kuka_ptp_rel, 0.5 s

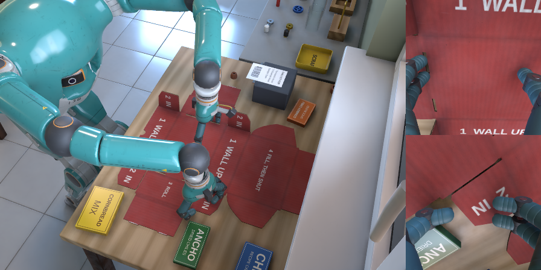R joints 126 43 -88 41 107 -85 -45, 709 -162 8, 4 9 -99, 33 94 10, 44, tips 0 -31 129, 12 29 131, -12 30 131. L joints 134 44 -92 76 -73 83 -20, 592 43 23, 1 -1 -100, 19 -98 1, 116, tips 0 67 146, 12 -66 146, -12 -66 147. Torso joints 300. Base. Camera 1011 -631 1000, -34 53 -78, 84 54 0

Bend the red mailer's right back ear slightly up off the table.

R: PTP_REL {A1 -0.04, A2 -0.36, A3 0.00, A4 -0.69, A5 0.02, A6 -0.10, A7 -0.33}
R: GRIP(43.5)
L: PTP_REL {A1 -1.36, A2 -0.22, A3 -0.36, A4 0.30, A5 -0.91, A6 -1.32, A7 0.20}
L: GRIP(115.9)
